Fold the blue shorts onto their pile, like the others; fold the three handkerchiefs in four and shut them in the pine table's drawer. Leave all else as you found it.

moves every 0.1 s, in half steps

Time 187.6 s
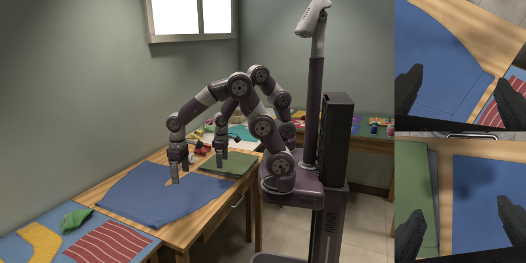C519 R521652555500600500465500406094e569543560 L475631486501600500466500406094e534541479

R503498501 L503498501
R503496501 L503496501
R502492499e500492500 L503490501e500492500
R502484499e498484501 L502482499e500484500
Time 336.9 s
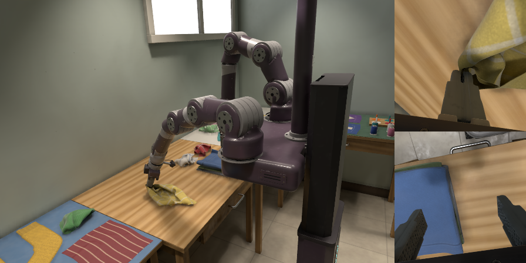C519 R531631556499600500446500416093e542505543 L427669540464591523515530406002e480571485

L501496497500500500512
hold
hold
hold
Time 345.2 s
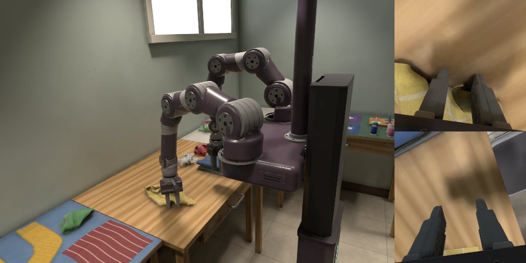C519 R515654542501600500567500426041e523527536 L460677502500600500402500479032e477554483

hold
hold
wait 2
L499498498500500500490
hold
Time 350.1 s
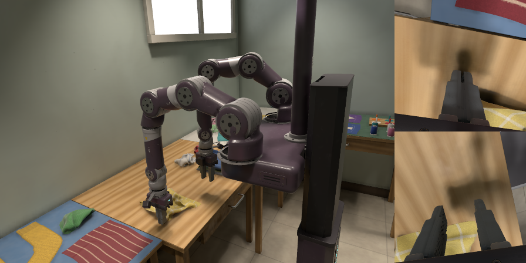C519 R500657524501600501575500434038e511531520 L452674471500600500416500554002e463547465

R471518456498490501500
R474520462498490501500
R478520469499492503500
R479518472499494503500
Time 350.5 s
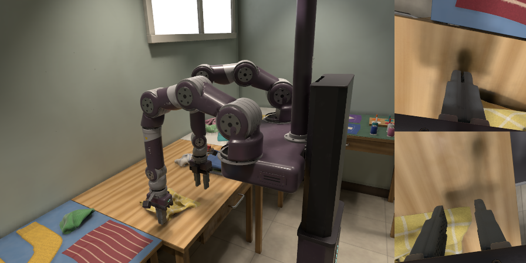C519 R494662516500600500579500439038e504535513 L452674471500600500416500554002e463547465

R481520476
R485524479500498500500
R486526480
R487526482498498501497
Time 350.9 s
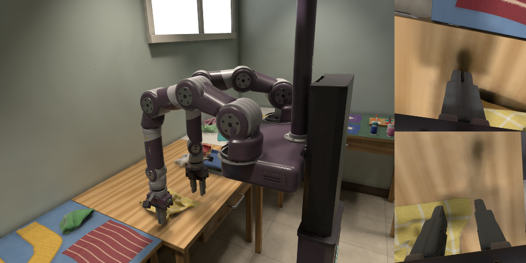C519 R489667511501600501580500441038e501541509 L452674471500600500416500554002e463547465

R489524487498498501497
R494522492
R497516495
R498510496
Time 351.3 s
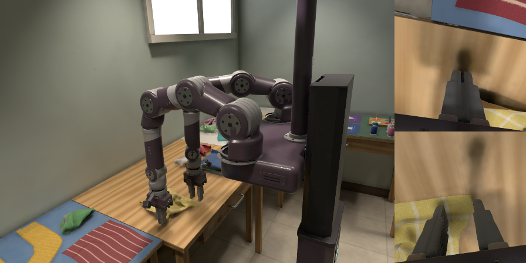C519 R487672509501600500581500441035e500546507 L452674471500600500416500554002e463547465

hold
hold
hold
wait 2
R501498502
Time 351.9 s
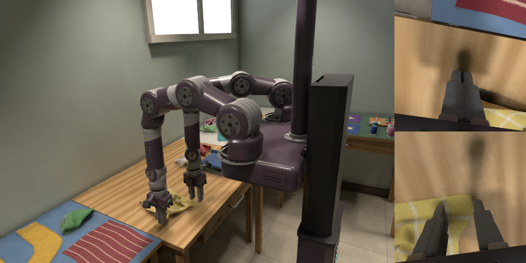C519 R487673508500600500581500441035e499546507 L452674471500600500416500554002e463547465

hold
hold
R503500501
hold
hold
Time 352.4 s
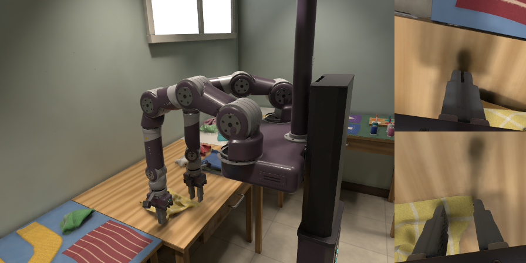C519 R487673509500600500581500441035e499547507 L452674471500600500416500554002e463547465

R502502499
R500508500
R498514501
R500516500
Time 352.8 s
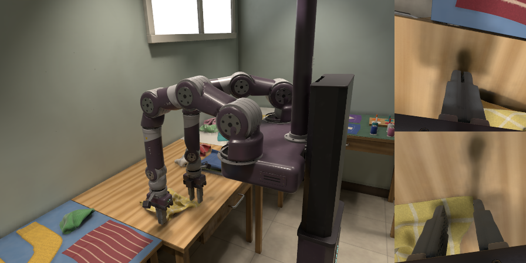C519 R486675509500600500581500441035e499549507 L452674471500600500416500554002e463547465

R503514501
R503512501
R502510499
R502506499
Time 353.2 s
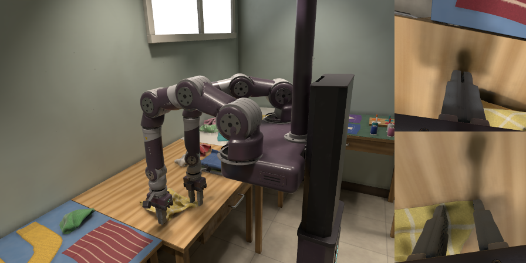C519 R487678509500600500581500441035e499552507 L452674471500600500416500554002e463547465

R502502499
R503502501
hold
hold
R503502501500500500493
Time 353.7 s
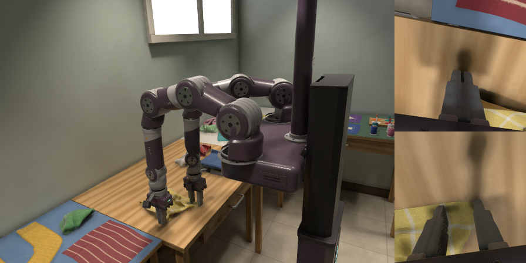C519 R486679509500600500581500441035e499552507 L452674471500600500416500554002e463547465

hold
R503500501
hold
R502500499500500500494
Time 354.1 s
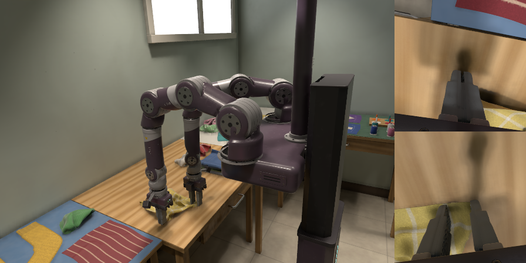C519 R486679509500600500581500441028e499552507 L452674471500600500416500554002e463547465

hold
R503500501500500500494
hold
R502500499500500500494
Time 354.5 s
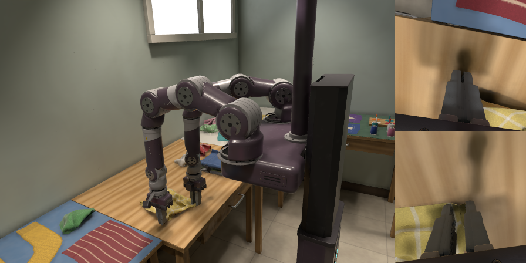C519 R486679509500600500581500441017e499552507 L452674471500600500416500554002e463547465

hold
hold
hold
R503500501500498500495
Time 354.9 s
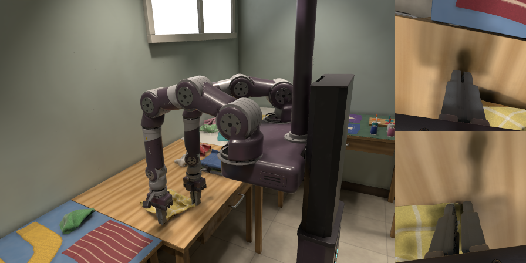C519 R486679509500600500581500441011e499552507 L452674471500600500416500554002e463547465

R503500501500498500495
hold
hold
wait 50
R500490504 L504492498
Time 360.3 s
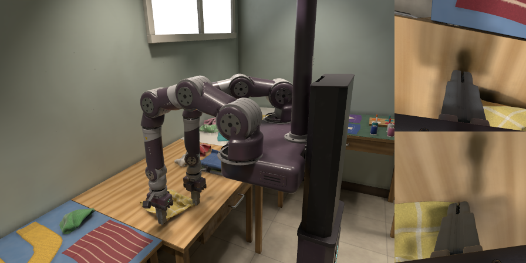C519 R486679509500600500581500442003e499552507 L452674471500600500416500554002e463547465

R499476512 L505482497
R496462518500498500500 L508472498
R496452522500496500500 L512466496
R494446523500496500500 L510462497
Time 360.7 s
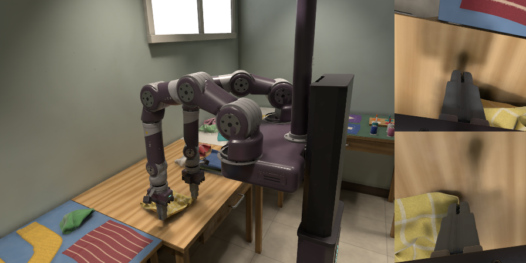C519 R485670513500600500582500443002e500545510 L454667471500600501416499554002e464542465

R498446523500496500500 L509460500
R502448521500496500500 L509458500
R505448520500496500500 L507458501
R509448518 L506456504
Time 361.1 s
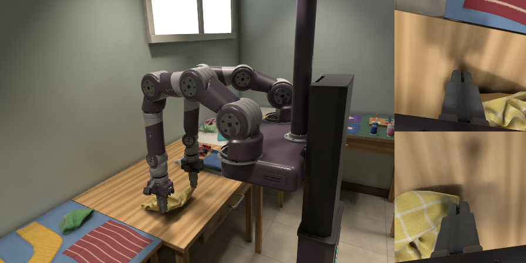C519 R485658518500600500584500446002e503534514 L455658471500600500416499554002e466533464

R513448518 L508452507
R513446518 L510450511
R513446518 L511448513
R514448520 L512446514
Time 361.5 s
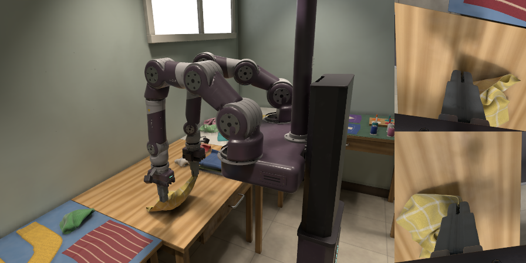C519 R488647522500600500584500446002e507523517 L457647473499600500416499554002e470523464

R516448519 L513444518
R515448517 L512444519
R513446518 L513444516
R513446516 L513444516
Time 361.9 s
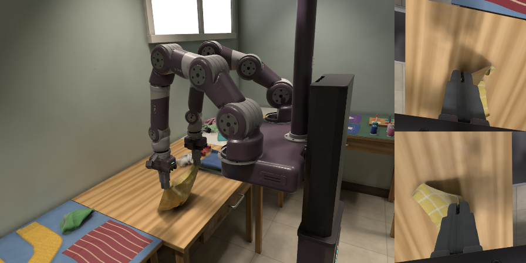C519 R490635526500600500584500446002e513513519 L459635477499600500416499554002e476513463

R513446516 L512444514
R512446514 L510446511
R511446513 L510446511
R512446510 L512444510
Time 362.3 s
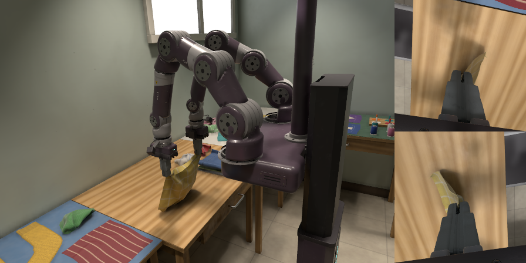C519 R492625529500600500584500446002e520503520 L461625479499600500416499554002e483504461

R512444510 L511444508
R512444510 L511444508499502498500
R512446510 L511444508
R511450508 L510450506
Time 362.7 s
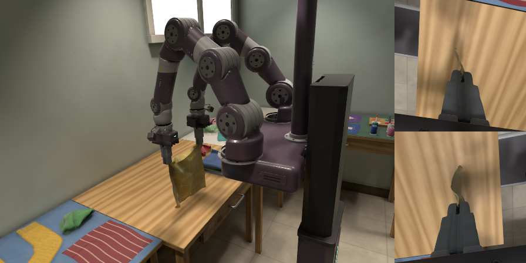C519 R495611531500600500584500446002e528495519 L463611481500600500416500554002e490495457

R509458504 L509458504
R506468504 L506468504
R504476503 L505476502
R504488500
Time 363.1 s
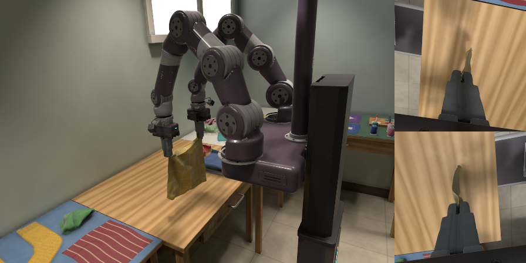C519 R496605532500600500584500446002e534490518 L464605482500600500416500554002e494491454

L502496499
hold
hold
R502498499
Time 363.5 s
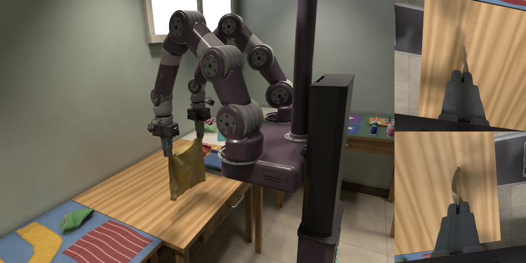C519 R496605532500600500584500446002e534490518 L464605482500600500416500554002e494491454

hold
L502498499
hold
hold
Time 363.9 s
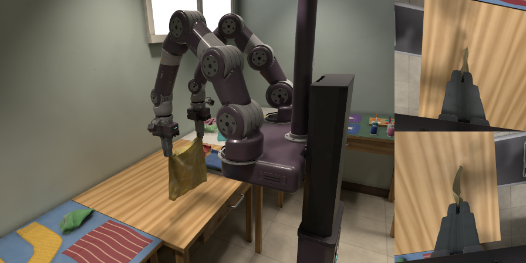C519 R496605532500600500584500446002e534490518 L464605482500600500416500554002e494491454

hold
hold
hold
hold
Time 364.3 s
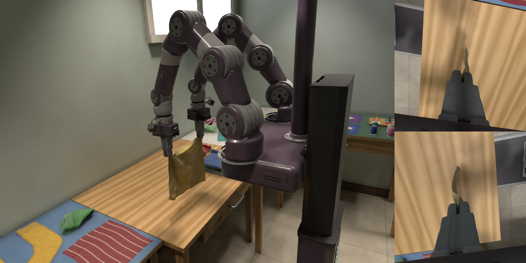C519 R496605532500600500584500446002e534490518 L464605482500600500416500554002e494491454

hold
hold
hold
hold
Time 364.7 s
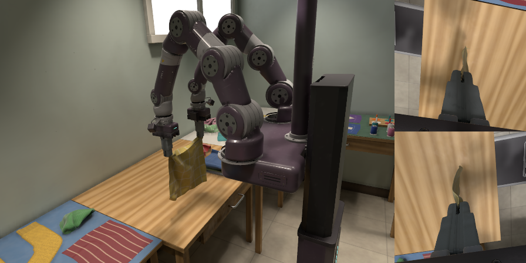C519 R496605532500600500584500446002e534490518 L464605482500600500416500554002e494491454

hold
hold
hold
hold
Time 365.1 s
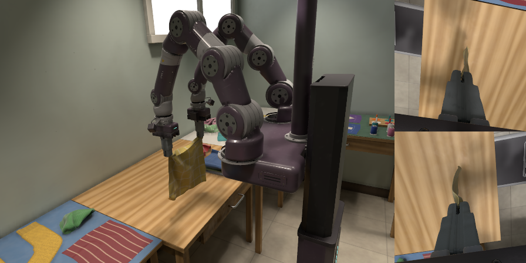C519 R496605532500600500584500446002e534490518 L464605482500600500416500554002e494491454

hold
hold
R488498508501500502500 L488498508501500502500
R474498520503500505500 L473498518503500505500
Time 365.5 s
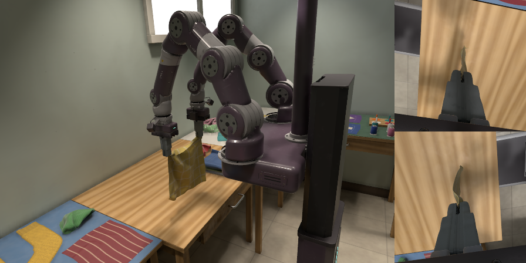C519 R495605533500600500584500446002e533490518 L463605483500600500416500554002e493491455

R460500531505500506500 L458500528505500506500
R450502538506500508500 L448502535506500508500
R445500541506500508500 L443502538506500508500
R445500538504500509500 L443500538507500510500
